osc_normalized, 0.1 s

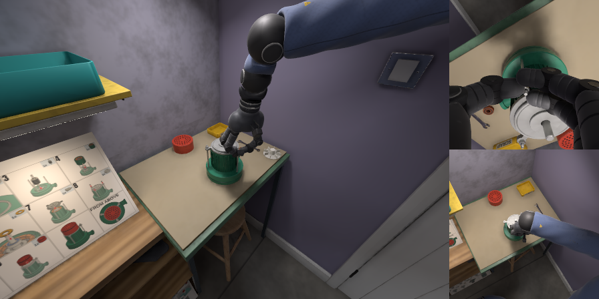R 621 -141 159, 11 9 -99, -12 99 7, 0, tips 0 -11 159, 15 1 156, -15 14 163. Base. Head -8 36. Camera 141 -18 537, 80 -12 -59, -15 -99 0

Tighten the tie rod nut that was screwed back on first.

[0.002, 0.005, -0.002, 0.009, 0.006, -0.071, 1.00, 0.000, 0.003, 0.006, 0.000, 0.000, 0.000, 0.000, 0.000, 0.000, 0.000, 0.000, 0.000, 0.000, 0.000]
